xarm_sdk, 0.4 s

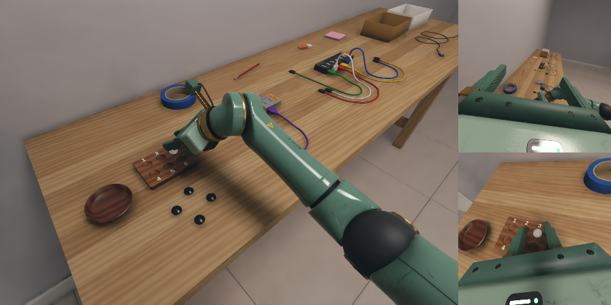R 627 176 57, 27 75 -60, 94 -34 0, 36. L 481 292 412, 85 -52 -7, -53 -85 -9, 110. Camera 205 8 447, 71 6 -70, 9 -100 0
right.set_servo_cartesian([627.4, 175.7, 56.5, 180.0, -53.1, 70.2])
right.set_gripper_position(279)
left.set_servo_cartesian([480.6, 291.7, 411.8, -128.7, -83.6, -83.0])
left.set_gripper_position(850)

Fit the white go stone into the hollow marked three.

right.set_servo_cartesian([614.7, 138.5, 108.2, 180.1, -53.1, 70.2])
left.set_servo_cartesian([480.5, 291.3, 411.9, -128.5, -83.5, -83.2])
